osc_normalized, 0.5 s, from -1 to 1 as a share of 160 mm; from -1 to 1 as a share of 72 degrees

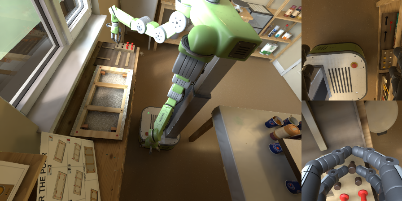R 554 -538 846, 0 0 -100, -26 -97 0, 0, tips 19 -6 146, 18 7 146, -18 13 147, -18 -13 147. L 148 348 572, 0 0 -100, 99 -11 0, 126, tips 18 74 147, 18 -74 147, -18 -74 147, -18 74 147. Base. Camera 276 654 1636, -9 -57 -82, -99 -5 14

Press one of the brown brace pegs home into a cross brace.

[-0.048, 0.264, 0.241, -0.001, -0.003, -0.007, 1.00, 0.000, 0.000, 0.000, 0.000, 0.000, 0.000, 0.000, 0.000, 0.000, 0.000, 0.000, 0.000, 0.000, 0.000, 0.000, 0.000, 0.000, 0.000, -1.00, 0.000, 0.000, 0.000, 0.000, 0.000, 0.000, 0.000, 0.000, 0.000, 0.000, 0.000, 0.000, 0.000, 0.000, 0.000]
